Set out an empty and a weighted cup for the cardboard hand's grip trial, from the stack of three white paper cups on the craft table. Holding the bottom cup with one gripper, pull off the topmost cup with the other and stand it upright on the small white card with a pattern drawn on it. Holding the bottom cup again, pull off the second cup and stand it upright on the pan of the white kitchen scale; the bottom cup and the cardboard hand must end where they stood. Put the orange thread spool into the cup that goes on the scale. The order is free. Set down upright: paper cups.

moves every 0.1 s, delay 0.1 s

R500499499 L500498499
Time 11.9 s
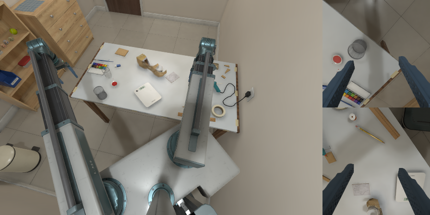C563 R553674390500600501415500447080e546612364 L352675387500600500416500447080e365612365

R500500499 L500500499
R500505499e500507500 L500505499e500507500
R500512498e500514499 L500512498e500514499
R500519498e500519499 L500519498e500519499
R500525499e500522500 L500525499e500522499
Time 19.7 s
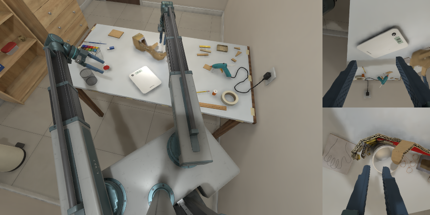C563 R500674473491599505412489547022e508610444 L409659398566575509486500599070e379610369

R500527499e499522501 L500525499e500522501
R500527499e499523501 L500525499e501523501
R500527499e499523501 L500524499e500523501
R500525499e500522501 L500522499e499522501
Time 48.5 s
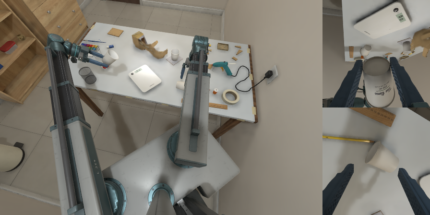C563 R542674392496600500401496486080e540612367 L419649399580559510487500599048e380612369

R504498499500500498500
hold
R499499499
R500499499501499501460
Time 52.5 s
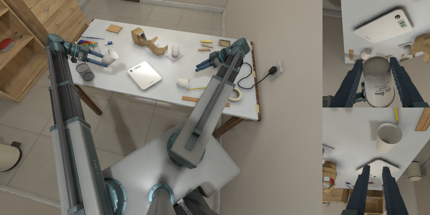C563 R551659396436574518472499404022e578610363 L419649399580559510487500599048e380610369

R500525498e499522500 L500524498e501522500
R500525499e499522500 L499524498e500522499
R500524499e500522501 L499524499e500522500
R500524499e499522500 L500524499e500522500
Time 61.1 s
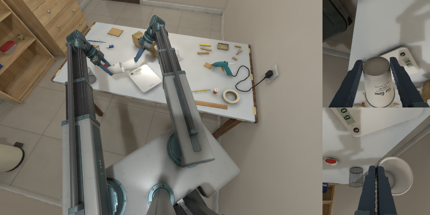C563 R456660415442577474524486404003e497612405 L419669399542591498485509598048e401612375

R488500497500500498500
R485499496
R483499495500500499500 L500497499501500499500
R482500496501500499500
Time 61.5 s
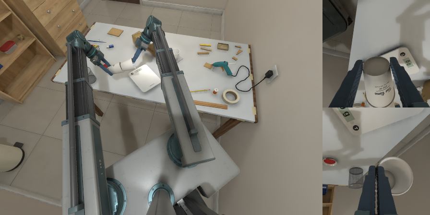C563 R451661414444578474524485404003e492612405 L419669399542591498485509598048e401612375

R483500496501500499500 L500497499
R485499496501500499500 L500497499500500499500
R487499496500500499500
R488499497500500499500 L500497499501500499500
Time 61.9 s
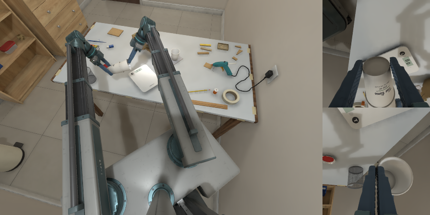C563 R444662413445579475523486404003e486612403 L419668399544590499485509598048e400612375

R490499497 L500497499
R491499497501500499500
R492499497 L500497499500500499500
R492499498
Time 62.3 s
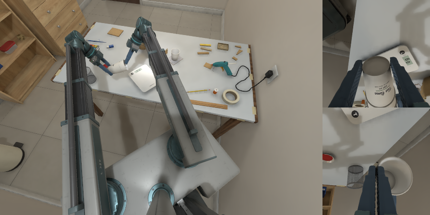C563 R440662412446580475523486404003e481612403 L419668399545590499485508599049e400612375

R494498498 L500497499
R495498498500500499500
hold
L501498499500500500509
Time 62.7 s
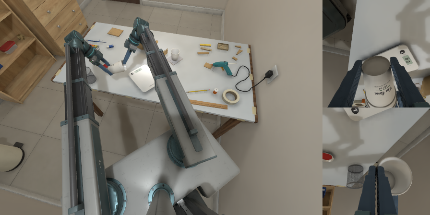C563 R437663411447581475523486404003e479612402 L419668399545589499485509599050e399612375

hold
hold
hold
hold
hold
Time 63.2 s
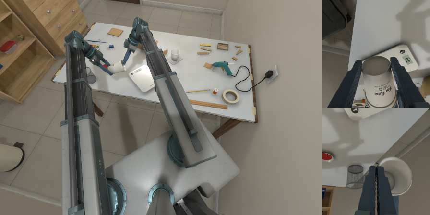C563 R437663411447581475523486404003e478612402 L420668399545589499485509598050e399612375

hold
hold
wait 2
R498498498 L500498499501500499500
R496498497501500501500 L500497499
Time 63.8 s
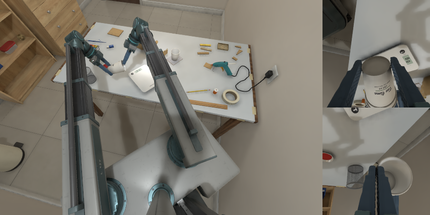C563 R437663411447581475523486404003e478612402 L420668399545589499485509599051e399612375

hold
R501497499
R504498500
R506498500
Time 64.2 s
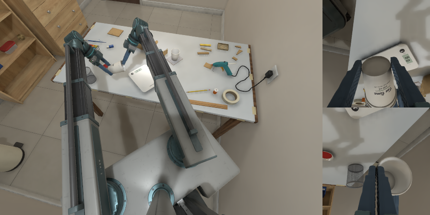C563 R436662411446581476523487404003e478612402 L420667399546589500485508599051e399612374

R507497500 L500499499
R507497500500500501500 L500499499500500501500
R508497501 L500499499
R508497501
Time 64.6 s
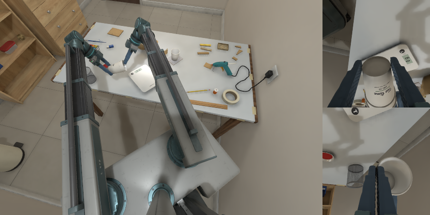C563 R439662411445580476523487404003e480612402 L420668399546589500485508599050e399612374

R509497501 L500499499499500501500
R510497500499500500500
R512497501499500501500 L500499499
R512497501 L500499499500500501500
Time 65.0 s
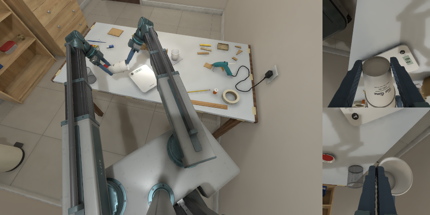C563 R443662412445580475523486404003e484612403 L420668399545589499485509598050e400612375

R514497502500500501500 L500499499
R515497502500500501500 L500499499500500501509
R518497502 L500500499500500501500
R518497502500500501500
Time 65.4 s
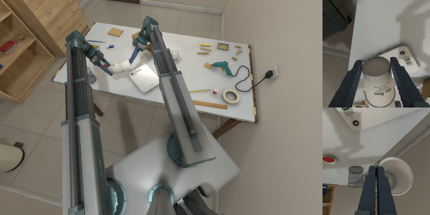C563 R449661413444579475524486404003e489612404 L419668399543590499485509598050e400612375

R512497501500500501500
hold
hold
hold
hold
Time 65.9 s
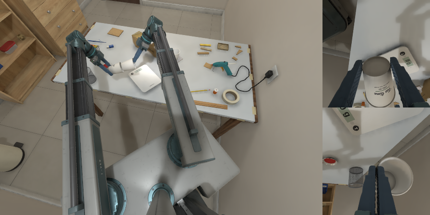C563 R453661414443578475524486404003e494612405 L419669399543590499485509598049e401612375

L500499499500500500509
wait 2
R510497501 L500499499500499501500
R520497503499501501500
R523496502496504500500 L500499499499500501500
R520497501494508498500 L500499499499500501509
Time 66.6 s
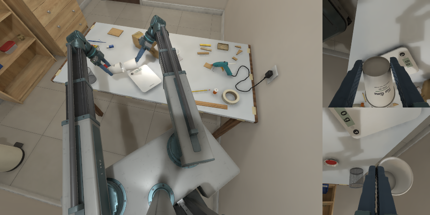C563 R458660415442577474523485404003e498612405 L419669399542591499484509598049e401612375

R513497499491511496500 L500498499500500500500
R506498497490513495500
R502498496489514495500 L498496499500500498500
R502498496489514495500 L498495499500500497500
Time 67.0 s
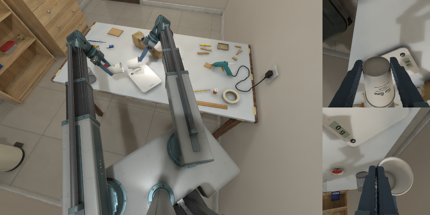C563 R463660415442577474505471404003e503612406 L419669399542591498484509598049e401612375

R502498497489514495500 L497493499500500495500
R503498497489514495500 L496491498500500493500
R503498496489513495500 L495490498500500492500
R502498496489514495500 L496489498500500492500
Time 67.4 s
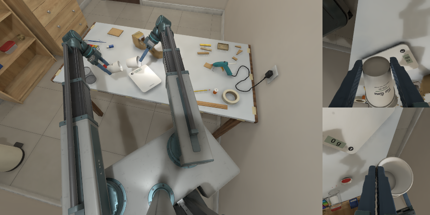C563 R464660414442577473483456412003e504612405 L418666398550587498485511598049e396612375

R502498497489514495500 L496489498500500492500
R502498497489514495500 L496489498500500492500
R502498496489514495500 L497488499500500492509
R502498496489514495500 L496488499499500493500
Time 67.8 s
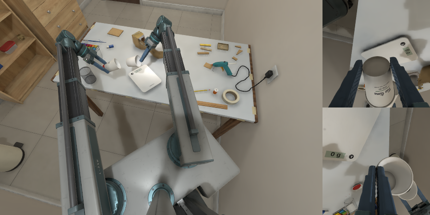C563 R465660413442576473462445426003e505612404 L416662398559581498486513598049e389612375

R503498496489513495500 L496489498499500493500
R503498496489513495500 L497490498500500494500
R502498497489514495500 L498492499500500496500
R502498497489514495500 L499494499500500497500
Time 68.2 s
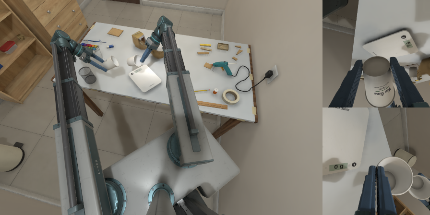C563 R466660411442576472445437445003e506612404 L415659398566575497488515598048e384612376

R502498497489514495500 L499496499
R502498496489514494500
R502498496489514494500 L500498499
R502498496489514495500
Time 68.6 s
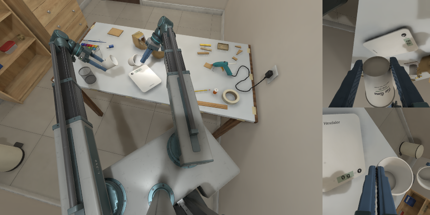C563 R467660410442576471431435469003e506612403 L414658398568573497488515598048e382612376

R503497497489513495500
R503498496489513495500
R502498496489514494500
R502498496489514494500
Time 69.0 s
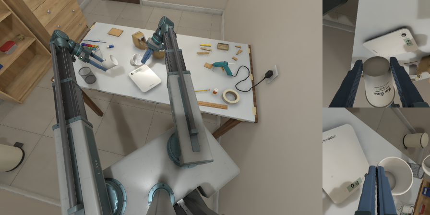C563 R468659409442576470422438494003e507612402 L414658398568573497488515598048e382612376

R502498497489513494500
R502498497489513495500
R502498496489514495500
R503498496489514494500
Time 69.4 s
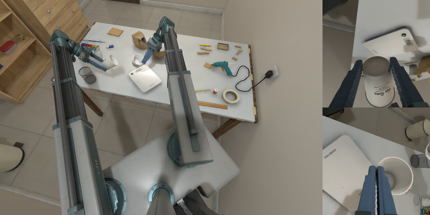C563 R469659408442576469419446520003e508612402 L414658398568573497488515598048e382612376

R503498496489514494500
R502498497490514494500
R502498497490514494500
R502497497489513494500
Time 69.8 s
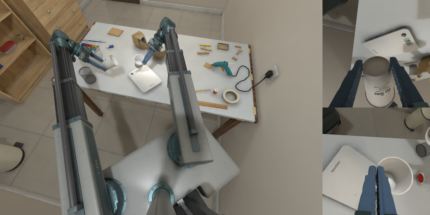C563 R470659407442576469421458545003e509612401 L414658398568573497488515598048e382612376

R502497496489513494500
R502498496489514494500
R503498496489514494500
R503498497490513494500
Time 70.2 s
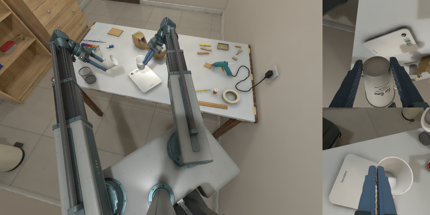C563 R471659406442575468430474566003e509612400 L414658398568573497488515598048e382612376

R502498497491512495500
R502497497492510496500
R501497497494507497500
R501498498496505497500
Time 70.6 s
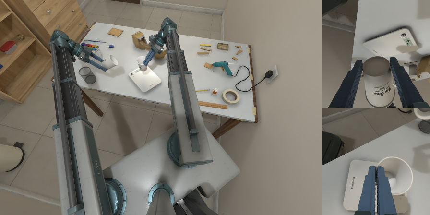C563 R472659405442575468441488579003e510612400 L414658398568573497488515598048e382612376

R500498499498503498500
R500498499
hold
hold
R500500499 L500500499
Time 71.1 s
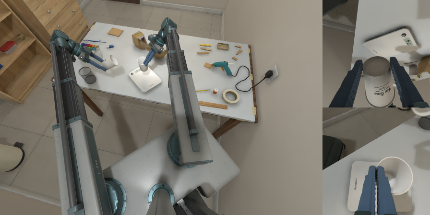C563 R472659405442575468443492582003e510612400 L414658398568573497488515598048e382612376

R500505499e500507500 L500505499e500507501
R500514499e500515500 L500513499e500515501
R500522499e499521500 L500522499e501521500
R500527499e498523499 L500527499e503523500
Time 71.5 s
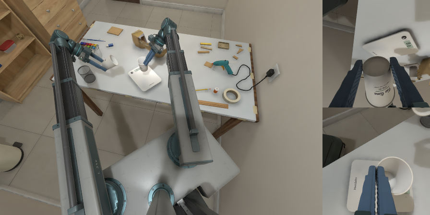C563 R472659405443575468443491582003e510610400 L414658398568573497488515598048e382610376

R500527499e498523499 L500527499e503523500
R500525499e499523500 L500525499e501523500
R500524499e500522500 L500524499e500522500
R500524499e500522500 L500524499e500522500
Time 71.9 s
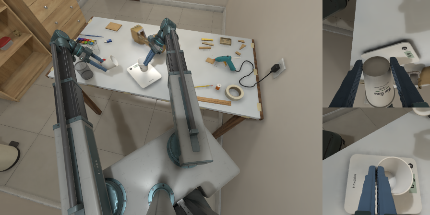C563 R472660405444576469443492582003e509610399 L414659398567575497488515598048e383610376

R500522499e501522501 L500522499e499522500
R500518499e503523502 L500518499e497523501
R500510499e503515502 L500510499e497515501
hold
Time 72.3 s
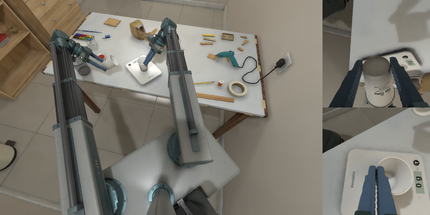C563 R472659405442575468443492582003e510611399 L414658398568573497488515598048e383611376

R499498498 L500498499
L500500499
R500499499
hold
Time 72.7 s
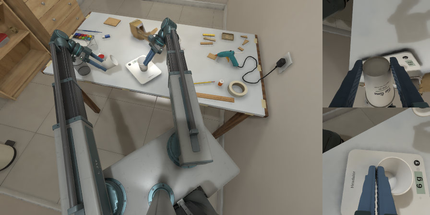C563 R472659405442575468443491582003e510612399 L414658398568573497488515598048e382612376

hold
R500498499500500500519
hold
hold
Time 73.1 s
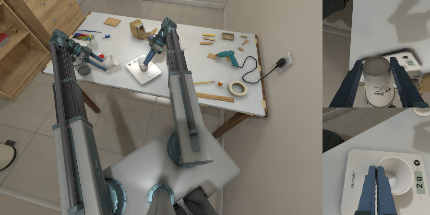C563 R472659405442575468443492582003e510612399 L414658398568573497488515598048e382612376

hold
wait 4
L500498499
R500494499e500496501 L500494499e500496500
R500488499e500490501 L500488499e500490500
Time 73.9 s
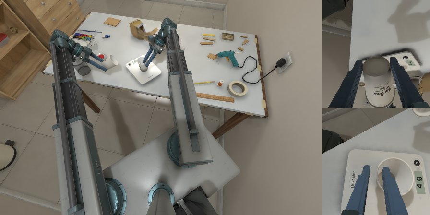C563 R472659405442575468443492582022e510612399 L414658398568573497488515598048e382612376

R500481499e500483501 L500481499e500483500
R500475499e501480502 L500476499e499480500
R500470499e502477503 L500470499e497477501
R500469499e503477503 L500469499e496477501
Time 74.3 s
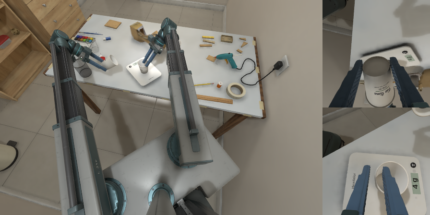C563 R472659405442575468443492582022e510612399 L414658398568573497488515598048e382612376

R500470499e502478502 L500470499e498478501
R500472499e501477501 L500472499e499477501
R500472499e500477501 L500472499e499477501
R500473499e500477501 L500473499e500477501
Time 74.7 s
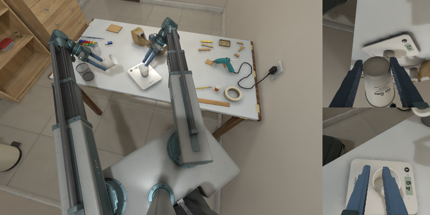C563 R472658405441574467443491582022e511612400 L414657398569572497488515598048e381612376

R500472499e500478501 L500473499e500478501
R500472499e500477501 L501473499e500477501
R500472499e500478501 L501472499e499478501
R500473499e500478501 L500473499e499478501
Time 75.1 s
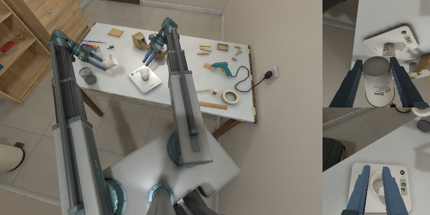C563 R472658405441574467443491582022e511612400 L414657398569572497488515598048e382612376

R500473499e500478501 L500473499e499478501
R500476499e499478500 L500476499e501478500
R500481499e497480499 L500481499e502480500
R500489499e498489500 L500489499e501489500
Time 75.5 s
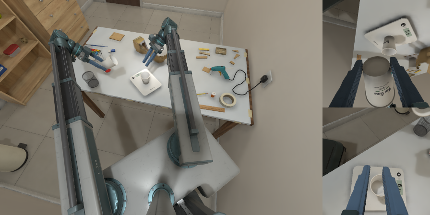C563 R472659405442574467443491582022e510612400 L414658398569573497488515598048e382612376

hold
R500499499
hold
hold
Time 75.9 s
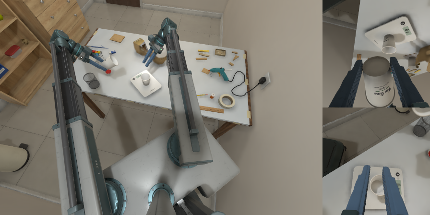C563 R472659405442575468443492582022e510612399 L414658398568573497488515598048e382612376

R497496499502498503500 L500496499500500499500
R493495499505496505500 L500495499500500498500
R489493498508493508500 L500493499501500496500
R486491498510492510500 L500491498501500495500
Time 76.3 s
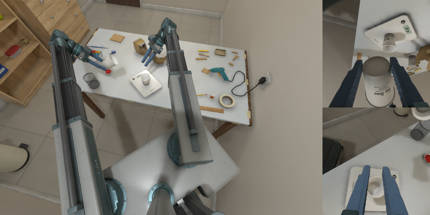C563 R470658405440574469441485579022e510612399 L414657398569572497488515598048e382612376

R485491499511492511500 L500490498501500495500
R484490499511492511500 L500490499501500495500
R484490498511492510500 L500490499500500495500
R485490498511492510500 L500490499500500495500
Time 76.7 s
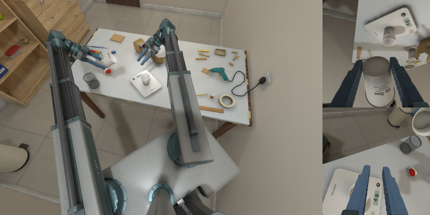C563 R463655405433568472436464567022e508612397 L414654398574567498489515598048e379612376

R485489498512492510500 L500491499501500496500
R485489499512492510500 L500492499501500496500
R485489498512493510500 L500493499
R485488498512493510500 L500495499500500498500
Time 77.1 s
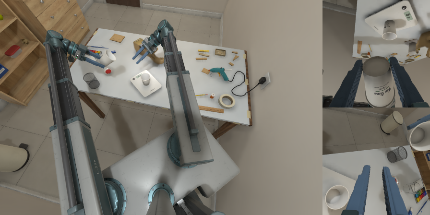C563 R457651405426563475435444552022e506612395 L414651398578562498490515598048e377612376

R485488498513493510500
R485488499513494510500
R485488499513494510500 L501498499
R484487498513494509500
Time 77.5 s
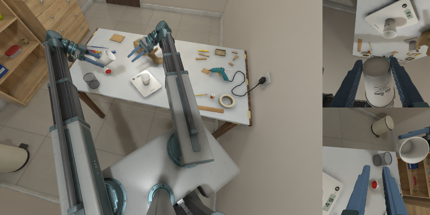C563 R450647404420556479440427533022e505612392 L414650398579561498490515598048e376612376

R483487498513494509500
R481488497513494508500
R477493496511496505500
R473497494508497502500
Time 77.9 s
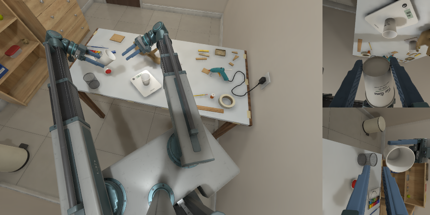C563 R443643404415549482448416513022e501612390 L415650398579561498490515598048e376612376

R475501494504498499500
R479503495502499498500
R484503495501500497500 L500498499
R487502496
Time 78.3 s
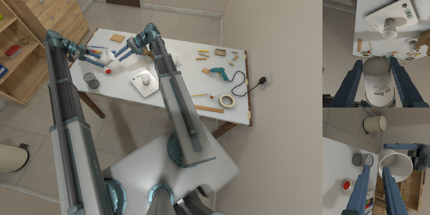C563 R432644402416551482447416507022e492612388 L415650398579561498490515598048e376612376

R493501497
hold
hold
R501498499500500500500
hold
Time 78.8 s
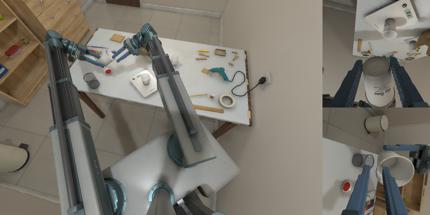C563 R430645401417553483445417507022e489612387 L414650398579561498490515598048e376612376

hold
R500498499500500500478
hold
hold
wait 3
